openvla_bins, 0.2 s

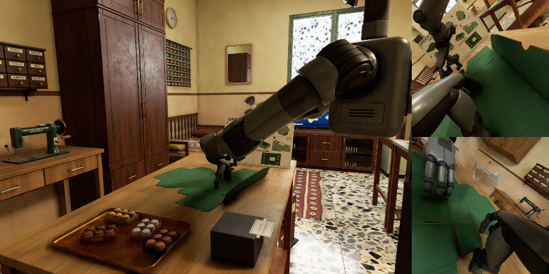R 109 158 1399, -12 98 12, -98 -10 -20, 20, tips 20 21 107, 26 73 109, 6 44 75, -13 40 66. L 72 203 1177, -3 98 20, -47 16 -87, 96, tips 17 10 122, 29 -106 123, 6 -108 124, -18 -107 121. Camera 400, -1 -99 -15

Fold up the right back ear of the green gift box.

130 136 133 126 126 141 52 127 128 128 128 128 128 128 128 128 128 128 128 128 128 129 128 128 128 255 128 128 128 128 128 128 128 128 128 128 128 128
